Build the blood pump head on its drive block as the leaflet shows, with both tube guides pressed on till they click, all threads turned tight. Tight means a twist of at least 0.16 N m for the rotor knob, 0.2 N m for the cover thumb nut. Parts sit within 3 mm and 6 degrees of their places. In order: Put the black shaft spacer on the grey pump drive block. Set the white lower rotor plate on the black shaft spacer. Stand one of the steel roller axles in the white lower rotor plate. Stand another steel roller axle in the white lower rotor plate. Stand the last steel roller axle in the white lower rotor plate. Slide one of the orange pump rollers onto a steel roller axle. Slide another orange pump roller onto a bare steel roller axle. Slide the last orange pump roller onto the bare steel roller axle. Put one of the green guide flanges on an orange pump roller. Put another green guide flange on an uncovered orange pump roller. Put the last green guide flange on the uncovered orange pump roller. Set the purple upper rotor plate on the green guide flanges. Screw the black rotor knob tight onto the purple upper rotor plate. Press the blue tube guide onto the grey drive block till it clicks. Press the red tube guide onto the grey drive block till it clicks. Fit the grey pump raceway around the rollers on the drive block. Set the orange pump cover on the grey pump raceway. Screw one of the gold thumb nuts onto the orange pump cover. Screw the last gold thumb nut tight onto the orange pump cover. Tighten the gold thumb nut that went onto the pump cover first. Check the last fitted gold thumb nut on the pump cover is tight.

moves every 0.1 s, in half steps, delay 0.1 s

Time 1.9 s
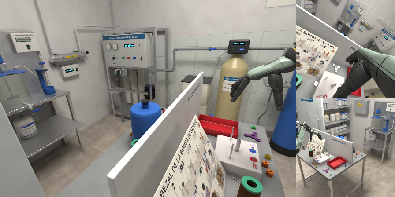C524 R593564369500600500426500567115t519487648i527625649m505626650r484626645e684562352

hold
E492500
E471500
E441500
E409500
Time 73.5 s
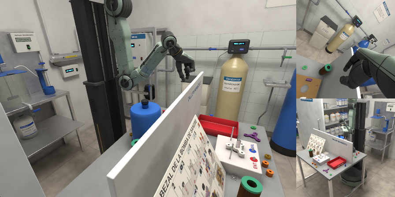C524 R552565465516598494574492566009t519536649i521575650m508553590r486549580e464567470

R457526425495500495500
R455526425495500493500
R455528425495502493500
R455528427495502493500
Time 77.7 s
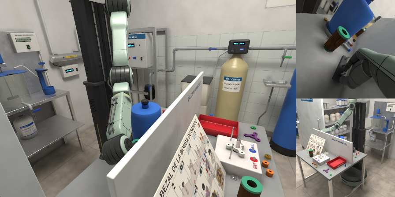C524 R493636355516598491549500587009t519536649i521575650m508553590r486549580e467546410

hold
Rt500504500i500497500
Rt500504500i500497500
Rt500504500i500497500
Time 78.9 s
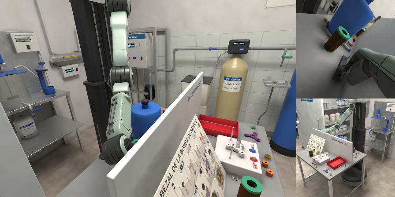C524 R493636355516598491549500587000t519546648i522568650m508552587r486549577e467546410

Rm500500496r500500497
Rm500500496r500501497
Rm500500496r500501497
R500496500
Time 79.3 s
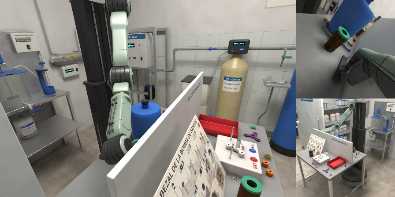C524 R493636355516598491549500587000t520546648i522568650m508552582r486549573e467546410

R500482502m500500496r500501497
R500468502498502498500
R493460505496506496500
R485456508493510495500m500501498r500501498
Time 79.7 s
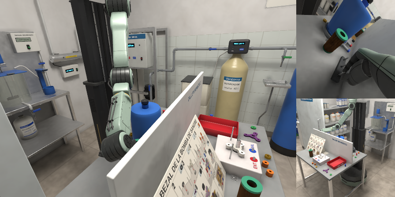C524 R493632355517598490549501587000t520547648i522568650m508553578r486550569e466549413

R478464517489516491500
R473474523485520490500
R471476530484522488500
R476468533483522490500
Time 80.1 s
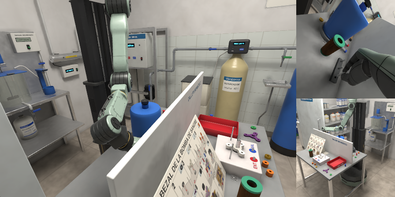C524 R488624357521596479559505580000t520547648i522568650m508554576r486551567e462557427

R480462535483522492500
R486454538483522494500
R493446539483522496500
R497440539484520498500
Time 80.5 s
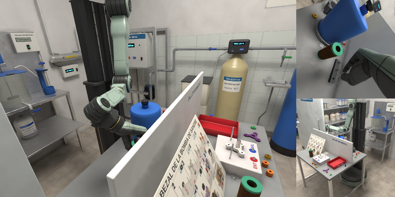C524 R484615364522591463572510568000t520547648i522568650m508554576r486551567e460564446

R504430538486522502500
R512422537487524506500
R524416531485526510500
R537408522485528512500
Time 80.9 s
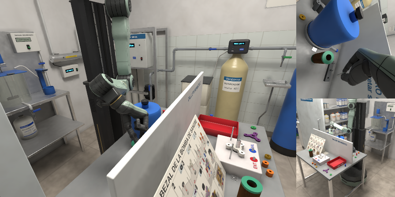C524 R484599372513586450583519553000t520547648i522568650m508554576r486551567e461567463

R546406515487530512500
R549412506487532512500
R552420500485534510500
R554424500485534506500
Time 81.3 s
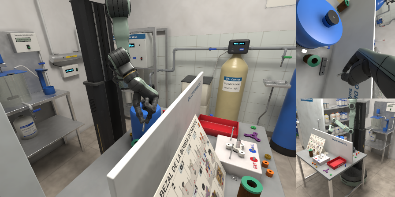C524 R492579376491580441590532530000t520547648i522568650m508554576r486551567e462567468

R554430500484532502500
R554438498484532500500
R550446500484532498500
R548450500483534496500
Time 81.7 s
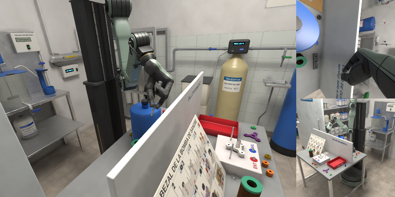C524 R503563375472572436593537501000t520547648i522568650m508554576r486551567e466566463

R548458500485534496500
R550466500488534497500
R554474500488534497500
R559480501489534495500
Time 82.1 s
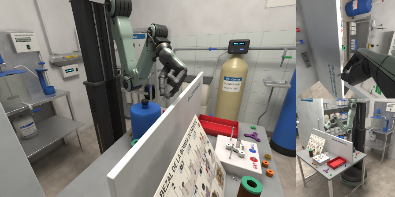C524 R514553375457566438590534472000t520547648i522568650m508554576r486551567e473565458

R564490500491536495500
R570500500495536495500
R576510499497536494500t503511496
R580518495501536494500
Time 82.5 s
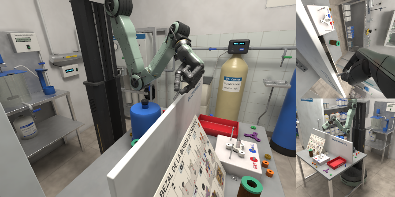C524 R528550376443564449580528446000t520547648i522568650m508554576r486551567e486562454

R580526493503534494500
R580532493505534493500
R576538493505536491500
R570540492505536491500
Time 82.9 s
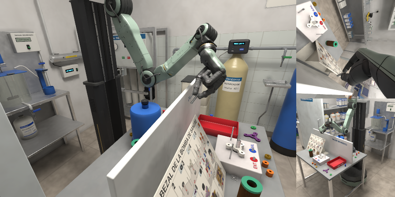C524 R545556375433567468562527426000t520546648i522568650m508554576r486551567e502556448

R564542493505534489500
R558544495503534490500
R552546498501534488500
R548548500496534486500
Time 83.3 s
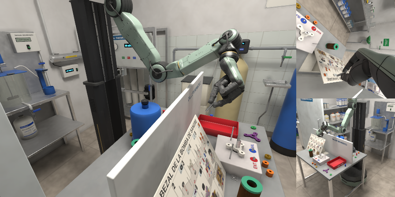C524 R560566375431572490541526412000t520546648i522568650m508554576r486551567e515547443

R545548503494534485500
R543548505492532483500
R541550509492532481500
R538552514490530481500
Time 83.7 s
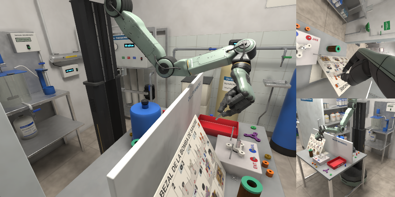C524 R571577376438578504518520404000t520546648i522568650m508554576r486551567e522541440

R536552516487530479500
R532554518487530479500
R530554519487528479500
R531552521487528477500
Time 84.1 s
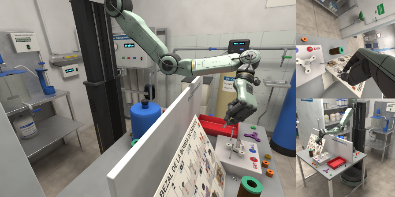C524 R579590380452587510497510401000t520546648i522568650m508554576r486551567e526538441

R529554521485528476500
R525554521485526478500
R521554524489524479500
R519552522489524479500
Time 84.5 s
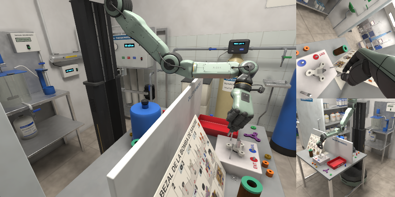C524 R586602384469595509477502403000t520546648i522568650m508554576r486551567e528537443

R512548517492518485500
R507546509497510490500
R502532504497506494500
R500512502
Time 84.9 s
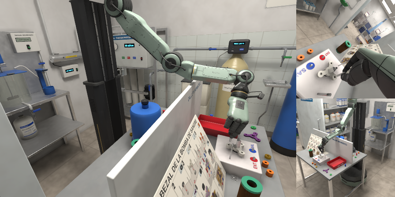C524 R590614388481598507464500407000t520546648i522568650m508554576r486551567e530536444

hold
hold
hold
R500500504492498503500
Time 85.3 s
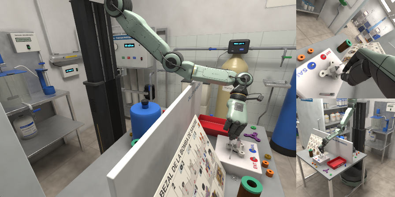C524 R590615388482598507463500407000t520546648i522568650m508554576r486551567e530536445

R499502508487498506500
R499504508491500505500
R500504504
R500504500
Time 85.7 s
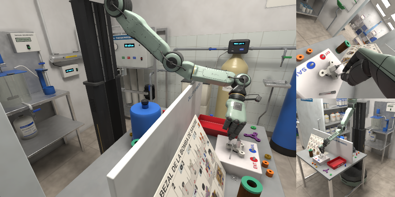C524 R590616389479598500463493407000t520546648i522568650m508554576r486551567e531536447

R500508498
R500508498
R500506500
R500504502
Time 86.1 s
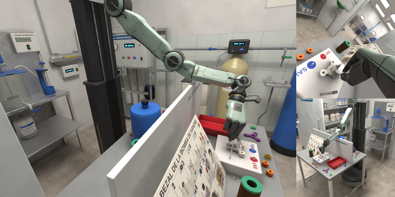C524 R590617389479598500463492407000t520546648i522568650m508554576r486551567e532535446

hold
hold
hold
R500504500
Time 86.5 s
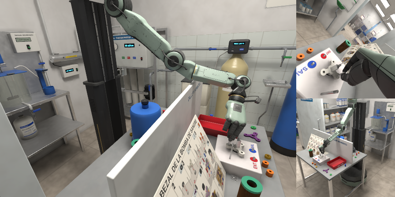C524 R590618389479598500463492407000t520546648i522568650m508554576r486551567e532534446

R500508500
R500508500
R500506500
hold
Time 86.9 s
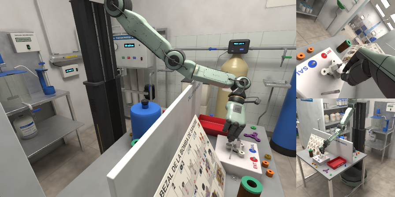C524 R590619389479598500463492407000t520546648i522568650m508554576r486551567e533533446

hold
Rt501508498i501491497
Rt500503499i500497499
Rt500499500i500501500
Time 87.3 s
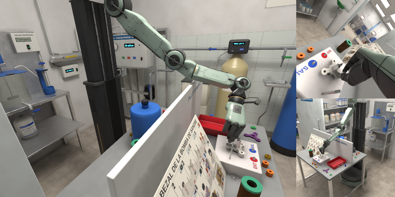C524 R590620389479598500463492407000t520546648i522568650m508554576r486551567e533533446

hold
Ri500501500
Rt501499500i500501500
Rt501497500i500503500
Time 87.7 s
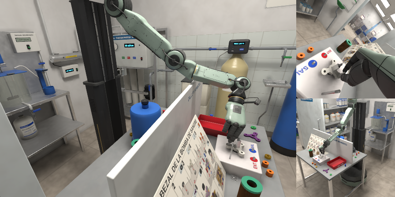C524 R590620389479598500463492407000t520545648i522570650m508554576r486551567e533533446

Rt500496500i499503500
Rm500500502r500499502
Rt499497500m500499506r500499506
Ri500501500m500499505r500498509
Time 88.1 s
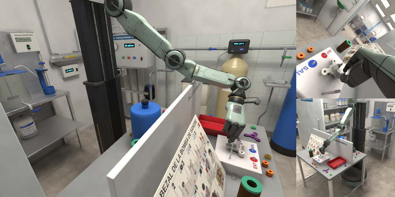C524 R590620389479598500463492407003t520541648i521573650m508554576r486551568e533533446

Rt500498500i500501500m500499508r500498508
Rt500499500m500500505r500499506
Rm500501505
Rm500500503r500500502
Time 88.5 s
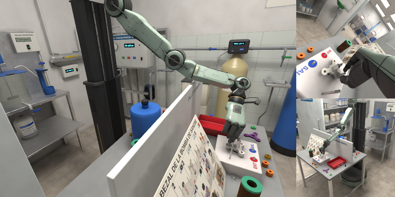C524 R590620389479598500463492407006t520539648i521574650m508552585r486548578e533533446

Rm500500503
hold
Rm499500502
hold
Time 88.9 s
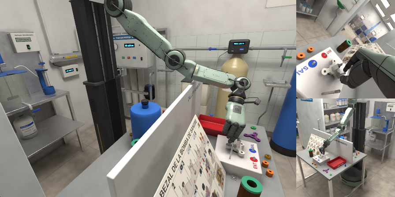C524 R590620389479598500463492407006t520539648i521574650m508552588r486548579e533533446

Rm500500501
hold
hold
hold
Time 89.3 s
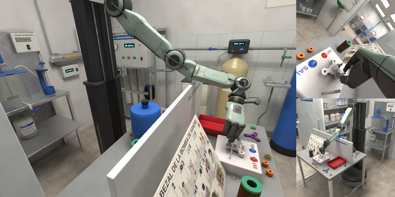C524 R590620389479598500463492407006t520539648i521574650m508552589r486548579e533533446

R500478498t500498500i500502500
R500454496500498500500
R495442491509492505500
R490436485518484512500
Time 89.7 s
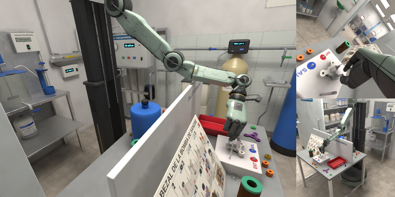C524 R590614389479598500464492407008t520537648i521575650m508552590r486548579e531536447

R489434479522480514500
R487438475524476513500
R483440478524474513500
R480442480522472512500
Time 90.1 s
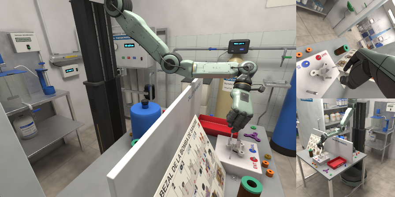C524 R587600385470595511479504402009t520537648i521576650m508552590r486548579e528538443

R478442482521470508500
R474444483521470506500
R472448485517468504500
R468452488514466502500
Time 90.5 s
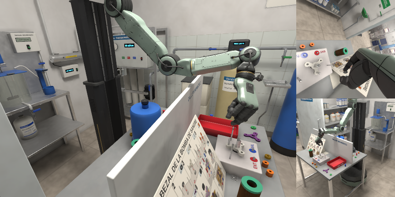C524 R582587381461590518500520402009t520537648i521576650m508552590r486548579e524539439

R465454492510466499500
R461456497508464497500
R454458501504464496500
R450460506501464492500
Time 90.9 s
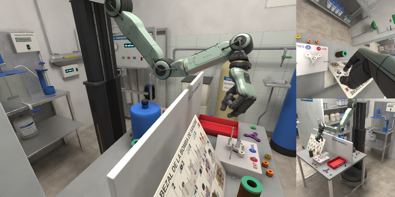C524 R574576379457589514527527408009t520537648i521576650m508552590r486548579e517544439

R445462509497466490500
R441464511495468489500
R437466515494466487500
R432466518492466487500
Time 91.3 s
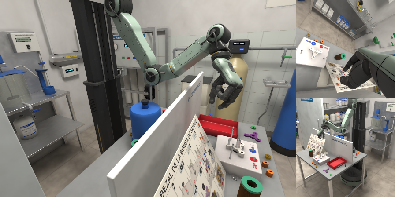C524 R562567380463593501553522418009t520537648i521576650m508552590r486548579e504553442

R428466519492468487500
R428468519494468487500
R427470517497468488500
R429474512497466488500
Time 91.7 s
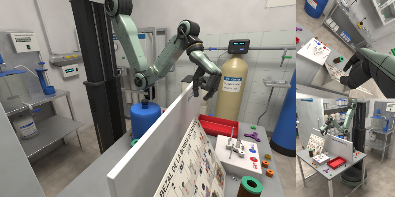C524 R547560384476596486574510434009t520537648i521576650m508552590r486548579e489561448

R433480512497466488500
R435484512499466490500
R437492509499466492500
R438500507499464494500
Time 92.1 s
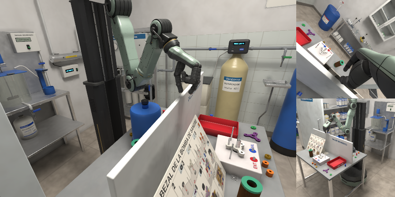C524 R532555387489597478590500456009t520537648i521576650m508552590r486548579e476564452

R438508507499464494500
R438516507499464494500
R438530507498464496500
R438544507496464496500
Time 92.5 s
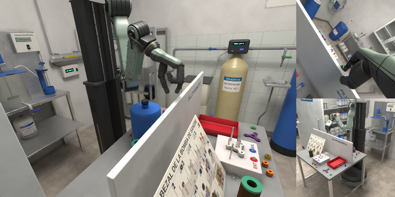C524 R519556388502597475598494483009t520537648i521576650m508552590r486548579e467566456

R438558507496464496500
R443570509496464496500
R448586506496466496500
R454596503496466496500
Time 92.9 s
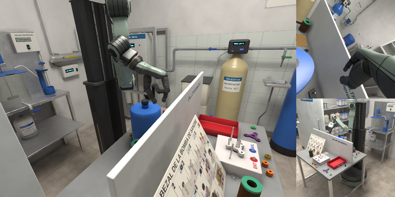C524 R505568390513595473599490512009t520537648i521576650m508552590r486548579e462567465

R464600500496468498500
R473604495496468500500
R484606486496468502500
R493602475499468506500
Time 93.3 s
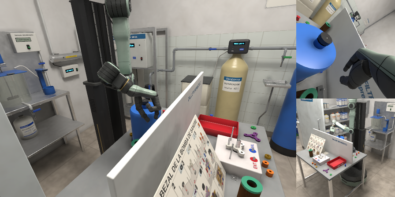C524 R498591390523594474592488537009t520537648i521576650m508552590r486548579e462567470

R500594468499466510500
R508584463501466512500
R516572462502466514500
R520562461502466516500
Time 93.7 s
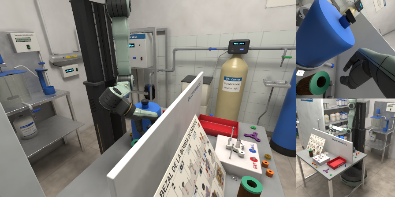C524 R497612384524595481580492560009t520537648i521576650m508552590r486548579e462566458

R522550465504470516500
R523540471504474514500
R516538482501482508500
R509536491498490504500
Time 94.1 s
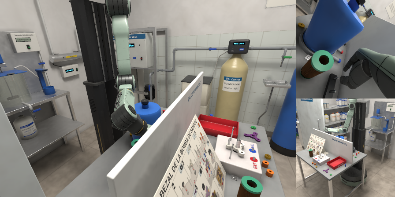C524 R502625376517598488563498577009t520537648i521576650m508552590r486548579e466562441

R502520498498496502500
R500504500
R500500502500500500500
hold
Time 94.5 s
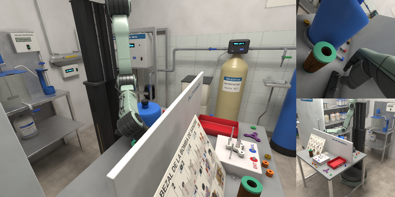C524 R503630375515598489560500580009t520537648i521576650m508552590r486548579e467561438

R500502500
R500512500
R500522500
R500526500
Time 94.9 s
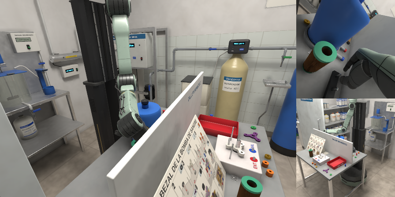C524 R503631375515598489560500580009t520537648i521576650m508552590r486548579e467561438

R500526500
R498516502
hold
hold
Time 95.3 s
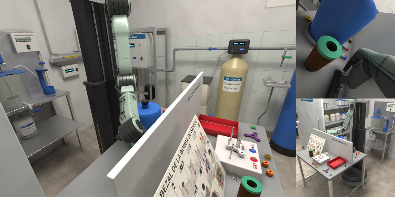C524 R503636375515598489560500580009t520537648i521576650m508552590r486548579e467561437

R500500500
hold
R502500498
Ri500499500
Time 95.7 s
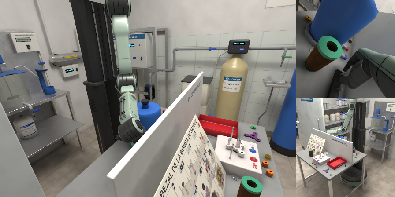C524 R503636375515598489560500580009t520537648i521576650m508552590r486548579e467561437

Rt500504500i500496500
Ri500496500
Ri500495500
Rt500503500i501495500
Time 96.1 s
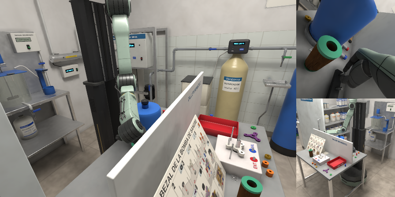C524 R503636375515598489560500580004t520540648i521572650m508552590r486548579e467561437

Ri501495500
Rt500503500i501495500
Rt499503500i500495500
Rt500499500i500499500
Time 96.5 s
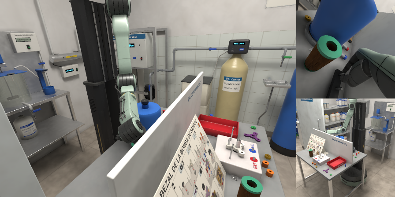C524 R503636375515598489560500580000t520542648i522567651m508552590r486548579e467561437

Rt501504499i501495498m500500499r500500499
Rt501509497i501491496m500499496r500500496
Rt502513496i502489495
Rt501512496i502490496m500500496r500500496
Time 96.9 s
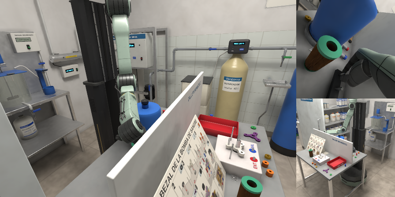C524 R503636375515598489560500580000t519543648i522565650m508552587r486549577e467561437

Ri502489496m500500496r500500497
Rm500500496r500500497
Rm500500496r500501497
Rm500500496r500501497
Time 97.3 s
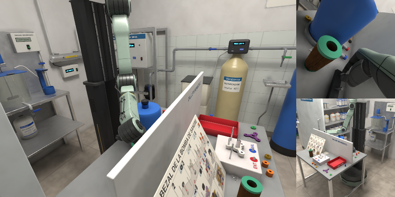C524 R503636375515598489560500580000t519544648i522565650m508552582r487549573e467561437

R500496500
R500484500t502511497m500500497r500501497
R500468500
R495452505498504496500m500501498r500501498
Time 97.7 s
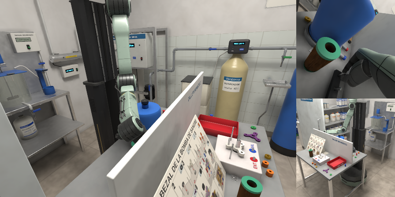C524 R503634375515598489560500580000t519544648i522565650m508552578r486550569e467561437

R489442509497508488500
R482442516494514481500
R475444525489520475500m500501499r500501499
R475442529487522473500
